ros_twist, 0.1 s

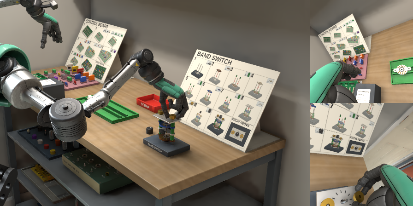R 318 -672 975, 0 1 -100, 35 -94 -1, 19, tips 16 31 124, 24 64 125, 6 65 125, -9 40 62, -22 39 56. L 506 -67 1127, 0 0 -100, -100 0 0, 96, tips 15 12 123, 21 -106 124, 4 -106 125, -13 -107 122, -28 -104 102. Base. Camera -989 -1151 1525, 87 36 -34, 39 -92 1

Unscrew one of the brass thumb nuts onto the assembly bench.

right_twist: {linear: {x: 0.000, y: 0.000, z: 0.000}, angular: {x: -0.02, y: 0.00, z: -1.00}}
right_gripper: {position: 0.014}
right_thumb: {thumb_x: 0.000, thumb_y: 0.000, thumb_z: 0.000}
right_index: {index_x: 0.000, index_y: 0.000, index_z: 0.000}
right_middle: {middle_x: -0.001, middle_y: 0.010, middle_z: 0.000}
right_ring: {ring_x: 0.000, ring_y: 0.000, ring_z: 0.000}
right_little: {little_x: 0.000, little_y: 0.000, little_z: 0.000}
left_twist: {linear: {x: 0.000, y: 0.000, z: 0.000}, angular: {x: 0.00, y: 0.00, z: 0.00}}
left_gripper: {position: 0.096}
left_thumb: {thumb_x: 0.000, thumb_y: 0.000, thumb_z: 0.000}
left_index: {index_x: 0.000, index_y: 0.000, index_z: 0.000}
left_middle: {middle_x: 0.000, middle_y: 0.000, middle_z: 0.000}
left_ring: {ring_x: 0.000, ring_y: 0.000, ring_z: 0.000}
left_little: {little_x: 0.000, little_y: 0.000, little_z: 0.000}
cmd_vel: {linear: {x: 0.000, y: 0.000}, angular: {z: 0.00}}
